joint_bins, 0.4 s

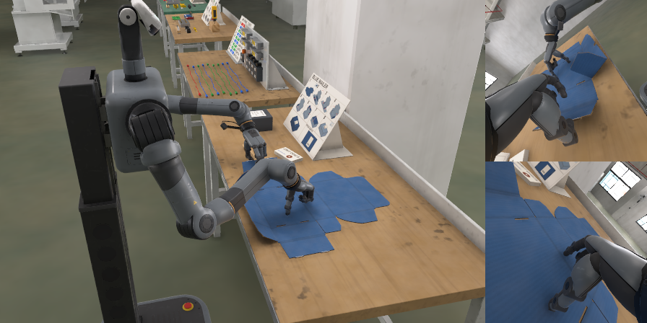R joints 13 15 -33 98 12 -62 13, 563 -55 16, 3 2 -100, 89 46 3, 64, tips 16 -11 121, 28 95 126, 6 44 75, -13 40 67. L joints 5 57 -18 112 89 -60 -51, 476 224 59, 5 -15 -99, -31 94 -15, 29, tips 17 -15 108, 27 -76 109, 6 -44 75, -13 -40 66. Torso joints 693. Base. Camera 43 -1319 907, 21 86 -46, 97 -25 -1

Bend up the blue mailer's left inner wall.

128 128 128 129 127 127 128 131 130 128 129 128 128 128 128 128 128 128 128 128 138 128 117 143 107 126 158 67 128 127 127 128 128 128 128 128 128 128 128 128 128 128 128 128
